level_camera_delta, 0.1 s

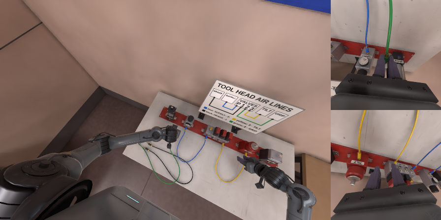R 499 785 0, -5 91 40, -99 0 -12, 32. L 63 796 196, 17 91 37, -91 0 42, 12. Base. Camera 949, 0 91 40, 100 0 0

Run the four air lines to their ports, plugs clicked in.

R501500499 L501500499500500500488 B500481500
